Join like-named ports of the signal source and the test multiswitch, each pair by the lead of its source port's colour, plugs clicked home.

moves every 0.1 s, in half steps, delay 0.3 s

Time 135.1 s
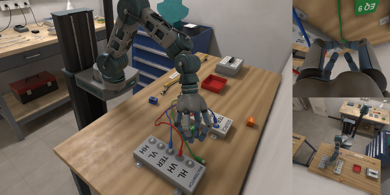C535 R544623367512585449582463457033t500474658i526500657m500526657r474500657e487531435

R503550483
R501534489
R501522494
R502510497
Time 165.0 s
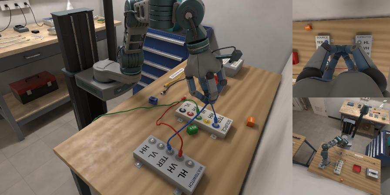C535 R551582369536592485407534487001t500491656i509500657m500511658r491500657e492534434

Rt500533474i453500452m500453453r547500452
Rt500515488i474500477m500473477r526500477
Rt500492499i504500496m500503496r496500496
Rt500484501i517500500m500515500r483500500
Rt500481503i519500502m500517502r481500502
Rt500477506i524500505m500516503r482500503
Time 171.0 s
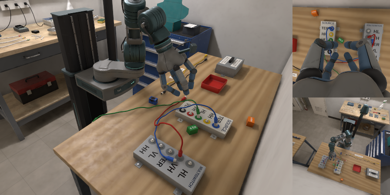C535 R535590394548586481413543476033t500474658i526500658m500526658r474500658e485525471

hold
hold
hold
hold
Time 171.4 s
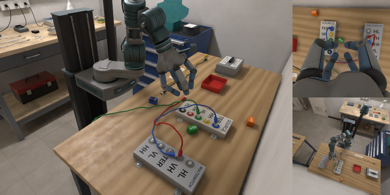C535 R535590394548586481413543476033t500474658i526500658m500526658r474500658e485525471

hold
hold
hold
hold
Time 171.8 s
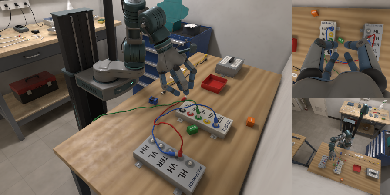C535 R535590394548586481413543476033t500474658i526500658m500526658r474500658e485525471

hold
hold
hold
hold
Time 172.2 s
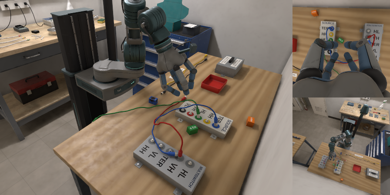C535 R535590394548586481413543476033t500474658i526500658m500526658r474500658e485525471

hold
hold
hold
hold
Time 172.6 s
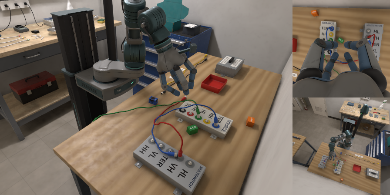C535 R535590394548586481413543476033t500474658i526500658m500526658r474500658e485525471

hold
hold
hold
hold
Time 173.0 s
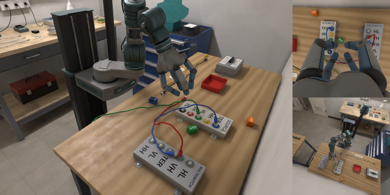C535 R535590394548586481413543476033t500474658i526500658m500526658r474500658e485525471

hold
hold
hold
hold
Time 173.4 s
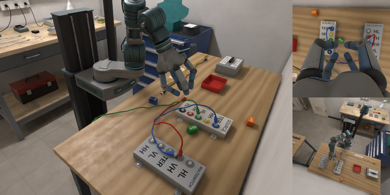C535 R535590394548586481413543476033t500474658i526500658m500526658r474500658e485525471

hold
hold
hold
hold
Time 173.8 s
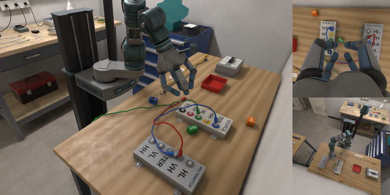C535 R535590394548586481413543476033t500474658i526500658m500526658r474500658e485525471

hold
hold
hold
hold
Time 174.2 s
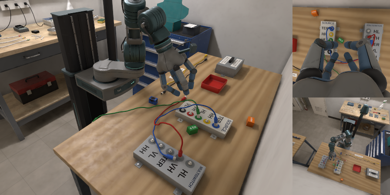C535 R535590394548586481413543476033t500474658i526500658m500526658r474500658e485525471

hold
hold
hold
hold
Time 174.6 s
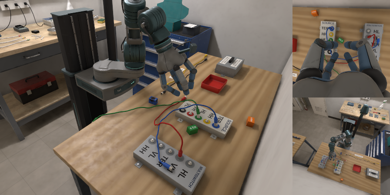C535 R535590394548586481413543476033t500474658i526500658m500526658r474500658e485525471

hold
hold
hold
hold
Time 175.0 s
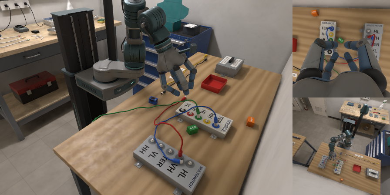C535 R535590394548586481413543476033t500474658i526500658m500526658r474500658e485525471

hold
hold
hold
hold
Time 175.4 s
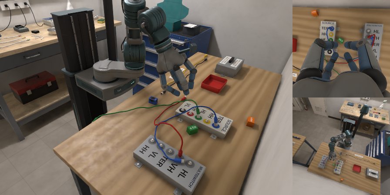C535 R535590394548586481413543476033t500474658i526500658m500526658r474500658e485525471

hold
hold
hold
hold
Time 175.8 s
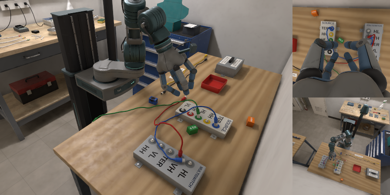C535 R535590394548586481413543476033t500474658i526500658m500526658r474500658e485525471

hold
R498500499497498501500t500501500i499500500m500499500
R495500497495500502500t500506498i491500497m500491497r508500497
R488498493485506505500t500501499i498500499m500498499r501500499
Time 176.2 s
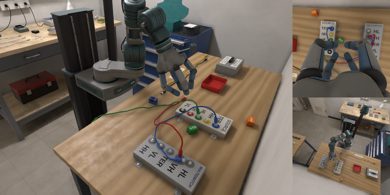C535 R535590394548586481413543476033t500474658i526500658m500526658r474500658e485525471

R482498487475508511500t500507497i489500496m500489496r511500496
R474498485465496517500t500499501i502500501m500502501r499500501
R468500479460482518500r498500502
R464500475457464519500
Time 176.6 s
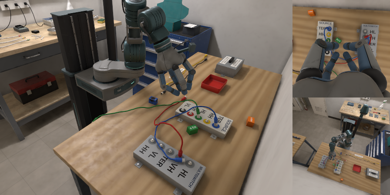C535 R532589392544585472411537474023t500478656i520500656m500520656r479500656e486524477

R462502474459452520500i503500501
R465502473459446523500
R466502471459444523500
R466500471460444526500
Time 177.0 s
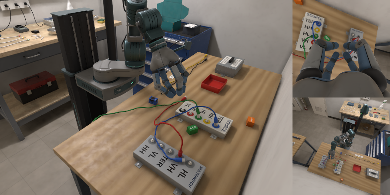C535 R525589387541580457417514446027t500477657i522500657m500523657r477500657e485524483

R464500470460446526500
R467500470460444526500
R469502469461442528500
R469502466461442528500
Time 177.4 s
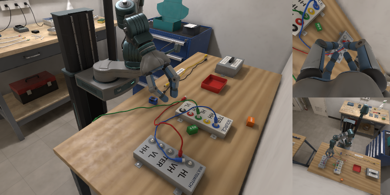C535 R518589381546574452445481419027t500477657i523500657m500523657r477500658e484524480

R469500466463442529500
R471500465463442529500
R472500464462442531500
R476500461462442531500
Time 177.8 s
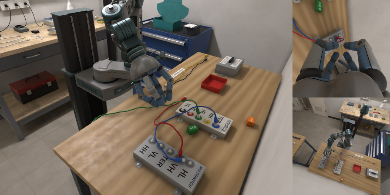C535 R512589374552571452488450414027t500477657i523500657m500523657r477500658e482524471

R479500460464442530500
R486502460465440529500
R492504457465440529500
R501514457464438528500e478528430
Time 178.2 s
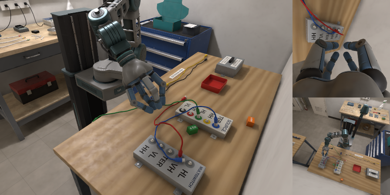C535 R507589367556570456534432436027t500477657i523500657m500523657r477500658e477526459

R510528458466434524500e477536423
R520552461464424519500
R528574463462414511500
R532588468459408504500
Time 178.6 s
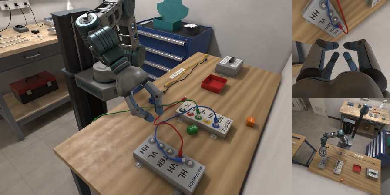C535 R507592358560571465569431478027t500477657i523500657m500523657r477500658e472531444

R534588473457408499500
R531580481462418494500e470578386
R526570487467434493500e477560407
R516546493478458494500e485534441
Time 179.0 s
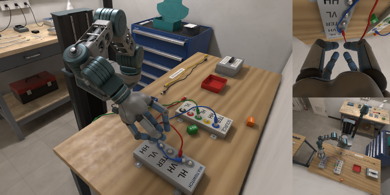C535 R514609352573568488565438543027t500477657i523500657m500523657r477500658e465545418

R509524496488480498500e493514468
R504508500496494500500e499502490
hold
R500500500500500500500
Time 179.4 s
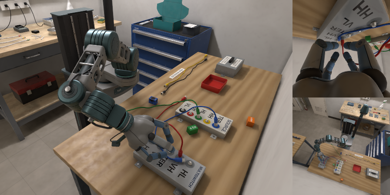C535 R518620350576564503543445572027t500477657i523500657m500523657r477500658e462554404

hold
hold
R512510500
R523522499
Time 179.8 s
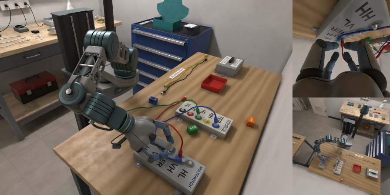C535 R518620350576564504542446573027t500477657i523500657m500523657r477500658e462554404

R528530500
R521528500
R511524501
R506518501
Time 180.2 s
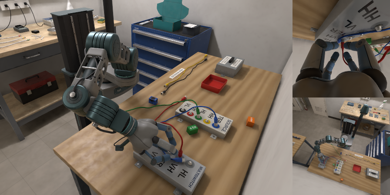C535 R522624350577564504542446573027t500477657i523500657m500523657r477500658e464556403

R503512499
R500506500
R498502499500502500500
R497500498500506500500
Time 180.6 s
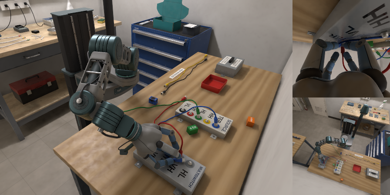C535 R523628350577564504542446573027t500477657i523500657m500523657r477500658e465558403

R492500493500514500500
R487500490500522500500
R483500486500528500500
R479500484500532500500
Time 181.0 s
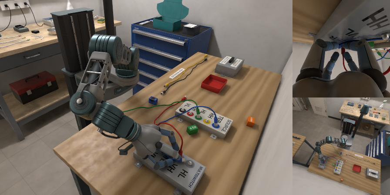C535 R523628350577564500546446570028t500477657i523500657m500524657r477500658e465557405

R479500484500532500500
R482500487499528502500
R489500491499518502500
R496500495500508500500
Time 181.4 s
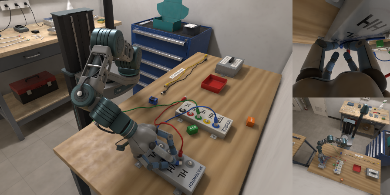C535 R519628346575564484559445559028t500477657i523500657m500524657r477500658e466553411

R498500496500504500500
hold
hold
hold
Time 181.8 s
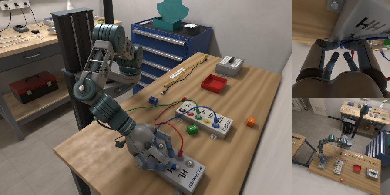C535 R517628344573564477565445553028t500477657i523500657m500524657r477500658e467551414

hold
hold
hold
hold
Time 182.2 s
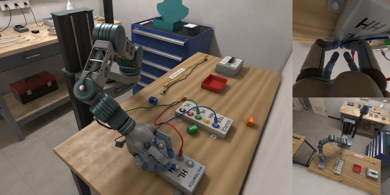C535 R517628345573564477565446553028t500477657i523500657m500524657r477500658e467551415

hold
hold
hold
hold
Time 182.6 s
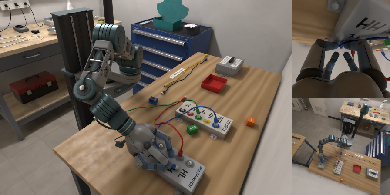C535 R517628345573564477565446553028t500477657i523500657m500524657r477500658e467551415

hold
hold
hold
hold
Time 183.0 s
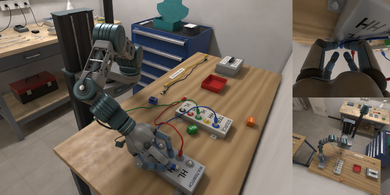C535 R517628345573564477565446553028t500477657i523500657m500524657r477500658e467551415

hold
Rt500499500i501500500m500501500r498500500
R503500499t500498500i503500500m500502500r497500500
R505500498500498500500t500498500
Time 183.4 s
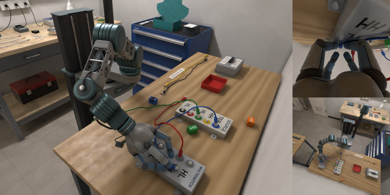C535 R517628345573564477565446553028t500477657i523500657m500524657r477500658e467551415

R511500497
R515500495500496500500
R519500495500496500500
R520500493
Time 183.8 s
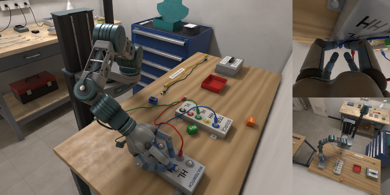C535 R518628344573564477564446554031t500475657i525500657m500525657r474500658e467551414

R519500495500498500500i501500501
R514500496
hold
hold
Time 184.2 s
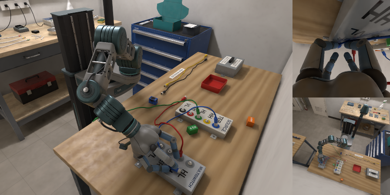C535 R522628343574564479563446555032t500475658i526500657m500525657r474500658e469552412

hold
hold
R500494500
R503490499
R505490498500502500500
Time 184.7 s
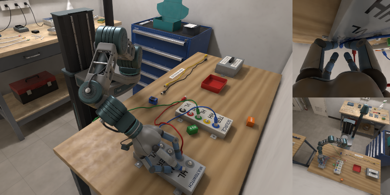C535 R523628343574564479563446556032t500475658i526500658m500525657r474500658e469552412

R513494498500504500500
R521498496i500500499
R525500493
R518504492
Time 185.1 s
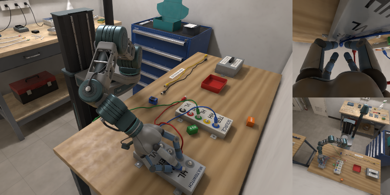C535 R523626342573564479564446555032t500475658i526500658m500525657r474500658e470552413

R509508496
R503508499
R502506501
R502504501
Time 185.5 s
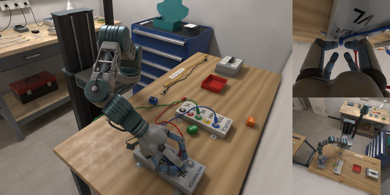C535 R528627341573564478564446554032t500475658i526500657m500525657r474500658e472552412

hold
hold
hold
hold
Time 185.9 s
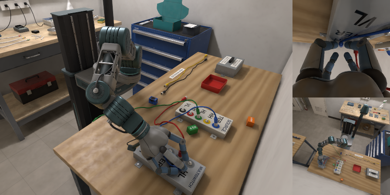C535 R528628341573564478564446554032t500475658i526500657m500526657r474500658e472553412

R500502500t500505500i496500501m500495500r505500500
R500506500
R500508500t500505500i496500500m500495500r505500500
R500508500t500505500i495500500m500495500r505500500
R500508500t500500499i501500500m500495500r505500500
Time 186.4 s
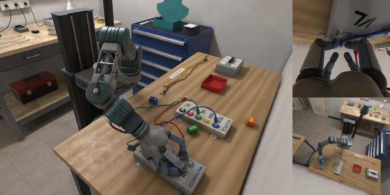C535 R528628341573564478564446554028t500477658i524500658m500524658r476500658e472553412

R500508500t500499500i501500500m500495500r505500500
R500510500m500495500r506500500
Rm500495500r506500500
Rm500495500r506500500
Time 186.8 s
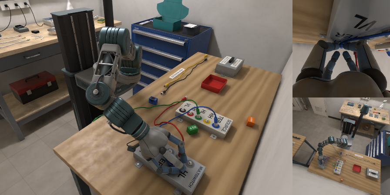C535 R528629341573564478564446555019t500480657i520500657m500518658r482500658e472553412

Rm500494500r506500500
Rm500494500r506500500
Rm500494499r507500499
Rm500494499
